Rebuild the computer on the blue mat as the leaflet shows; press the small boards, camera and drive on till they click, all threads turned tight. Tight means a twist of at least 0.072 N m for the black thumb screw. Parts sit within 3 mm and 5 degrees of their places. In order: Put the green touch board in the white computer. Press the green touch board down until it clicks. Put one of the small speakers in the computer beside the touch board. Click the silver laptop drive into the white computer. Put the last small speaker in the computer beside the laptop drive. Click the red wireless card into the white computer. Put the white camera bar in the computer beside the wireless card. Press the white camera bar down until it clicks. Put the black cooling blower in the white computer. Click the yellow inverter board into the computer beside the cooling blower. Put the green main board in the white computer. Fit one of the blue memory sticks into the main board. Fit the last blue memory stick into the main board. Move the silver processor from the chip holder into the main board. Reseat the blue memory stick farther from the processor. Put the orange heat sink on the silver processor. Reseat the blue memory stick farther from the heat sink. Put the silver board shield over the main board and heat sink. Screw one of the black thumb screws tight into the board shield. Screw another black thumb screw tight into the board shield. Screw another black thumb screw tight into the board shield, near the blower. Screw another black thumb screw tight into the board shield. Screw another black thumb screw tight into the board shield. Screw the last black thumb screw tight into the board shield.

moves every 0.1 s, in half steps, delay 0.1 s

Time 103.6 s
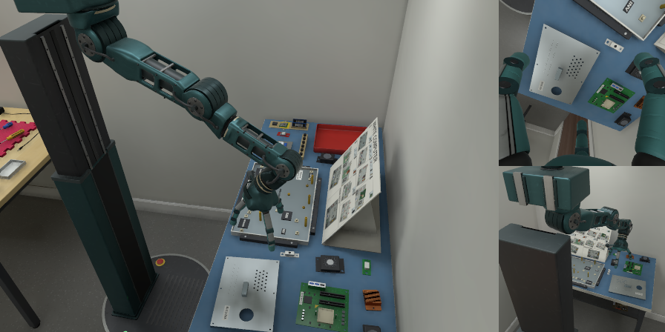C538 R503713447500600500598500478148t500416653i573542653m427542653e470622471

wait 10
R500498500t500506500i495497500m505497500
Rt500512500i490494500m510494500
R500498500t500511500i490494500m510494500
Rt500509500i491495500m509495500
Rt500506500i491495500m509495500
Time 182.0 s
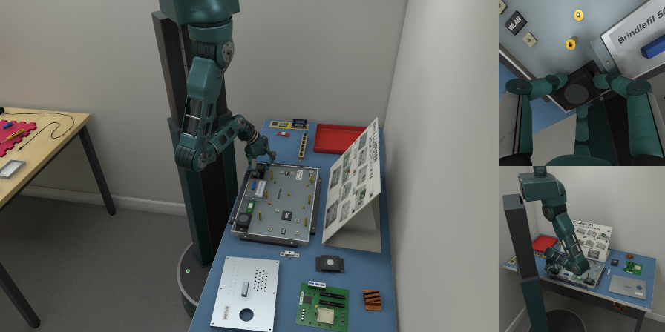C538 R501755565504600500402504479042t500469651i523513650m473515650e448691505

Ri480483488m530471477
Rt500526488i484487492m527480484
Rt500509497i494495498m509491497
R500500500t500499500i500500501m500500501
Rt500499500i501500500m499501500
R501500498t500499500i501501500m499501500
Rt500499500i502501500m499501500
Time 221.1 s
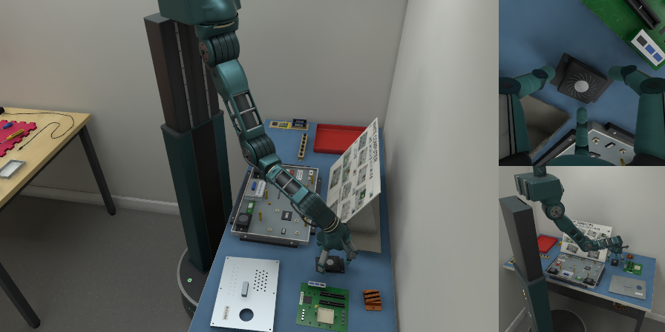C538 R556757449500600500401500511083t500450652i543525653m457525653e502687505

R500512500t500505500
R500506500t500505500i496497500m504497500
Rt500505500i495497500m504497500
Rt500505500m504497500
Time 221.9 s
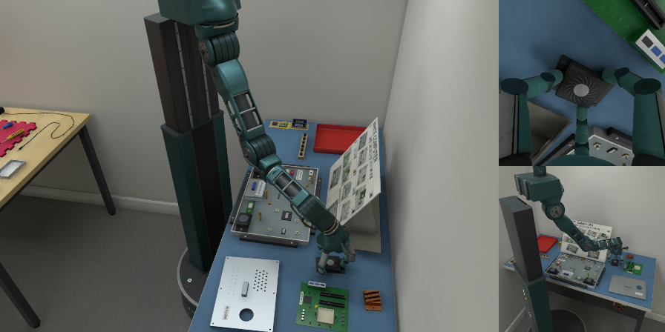C538 R556759449500600500401500512064t500462653i535520653m464521653e502687504

Rt500503499i494496498m506497499
Rt500508497i485491495m515491496
Rt500514495i477487492m523487493
R500496500t500515495i477487492m524487492
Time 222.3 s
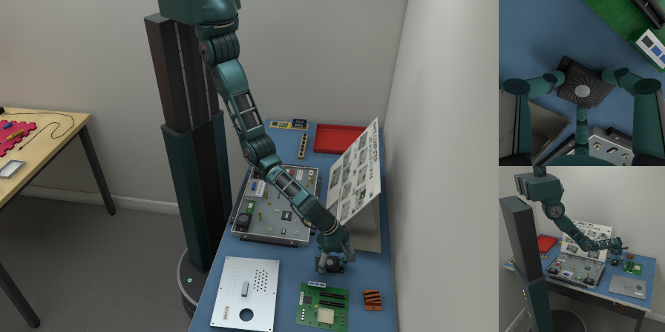C538 R556759449500600500401500512060t500465652i534520652m465520652e502687504

R498480501i477487492
R493464504t500513496i477488492m523487492
R475454514500502500500i477488492m523488492
R454456526500506500500i477488492m523488492
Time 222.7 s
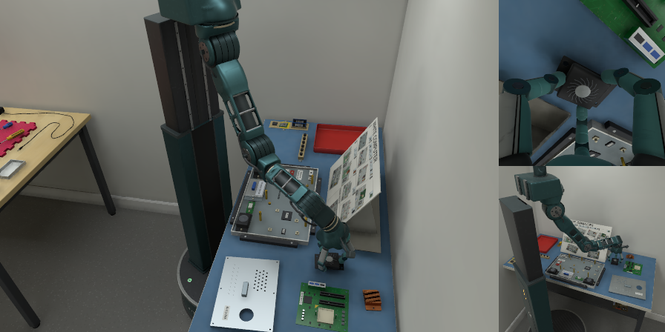C538 R555755449500600500401500512059t500466651i534520652m465520652e501688506

R437456546500508500500i477488492m523488492
R430460562500508500500i477488492m523488492
R431466580502506499500i477488492m524488492
R439472592502504499500i476489492m524488492
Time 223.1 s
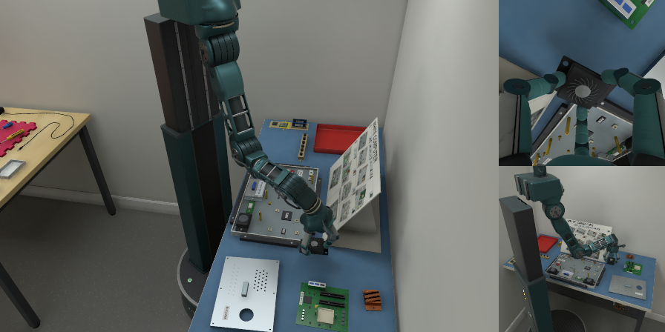C538 R542746459501600499402501517059t500466651i534520652m465520652e492696517

R448478599i476489492m524488492
R453486603501504502500i476489492m524489492
R459496606503504500500i476489492m524489492
R463504608i476489492m524489492
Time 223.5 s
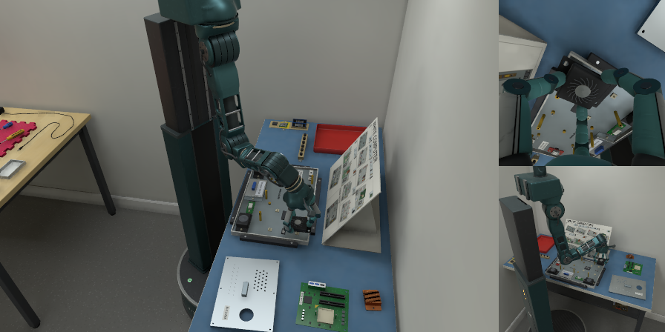C538 R532742479501600499402502520059t500466651i534519652m465520652e481702535

R472518600i476490492m524489492
R482530586503502503500i476490492m524489492
R491538563501502504500i476490492m524489492
R494540539i476490492m524489492
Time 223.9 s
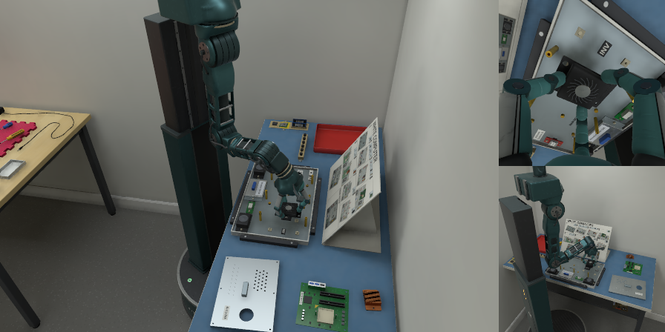C538 R526746499501600500402501521059t500466651i534519652m465520652e470703552

R499530517501500502500i476490492m524490492
R500518506i476490492m524490492
Ri475490492m525490492
R500504500i475491492m525490492
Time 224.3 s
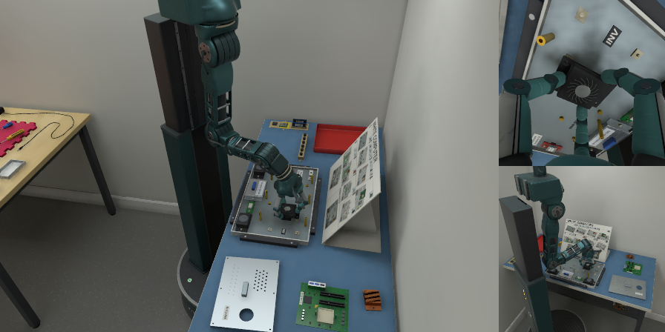C538 R526751502500600500402499521059t500466651i534519652m465520652e466702555

Ri475491492m525490492
Ri475491492m525490492
Ri475491492m525490492
Ri475491492m525491492
R500500500i475491492m525491492
R498506501i475492492m525491492
R498512501502500499500i475492492m525491492
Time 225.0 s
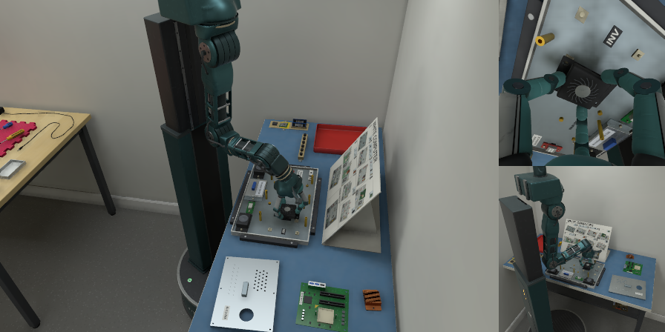C538 R526751502500600500402500521059t500466651i534519652m465520652e466702555

R498514501i475492492m525491492
R499510498i475492492m526491492
R500512500t500512496i474492492m526491492
R500512500i474492492m526491492
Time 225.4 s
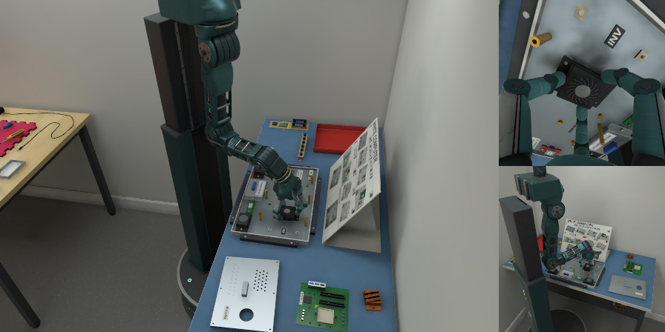C538 R526754502500600501402500521059t500466651i534519652m465520652e466702556

R500508500i474492492m526491492
Ri474492492m526491492
Ri474492492m526491492
Ri474492492m526491492
Rt500509498i481493495m519493495
Rt500503499i493498499m507498499
R500498500t500499500i501500500m499500500
Rt500499500
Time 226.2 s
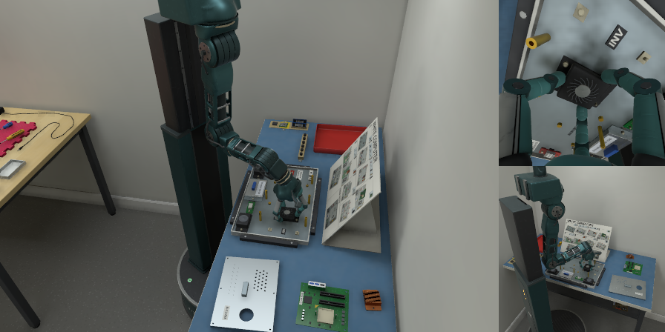C538 R526755502500600501402500521060t500466652i534520652m464521652e466702556

Rt500498500i501501500m499501500
Rt500498500i501501500m499501500
R500498500t500492500i504503500m496503500
R500486500t500489501i508505500m492505500
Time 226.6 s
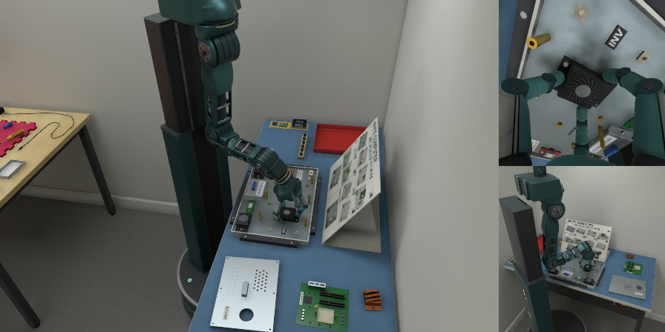C538 R526755502500600501402500521065t500463652i536521652m462522652e466702556

R500474500i506503500m494503500
R500480500i503502500m498501500
R500492500t500498500m501499500
hold
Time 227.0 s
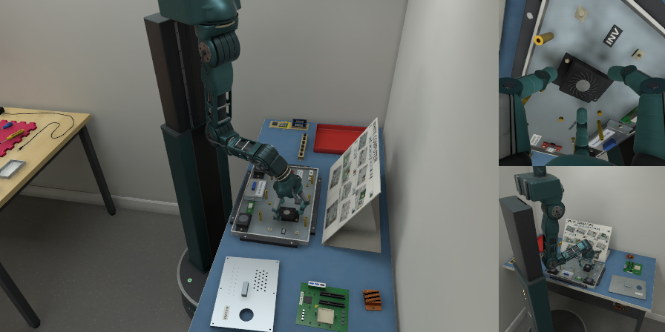C538 R526752502500600501402500521081t500453653i542524653m457525652e466702556

Rt500499500
R501498502t500503500i498499500m502499500
R512484514500496500500t500509500i493496500m507496500
R522468529500490500500t500512500i490494500m510494500
R540462550500484500500t500512500i490494500m510494500
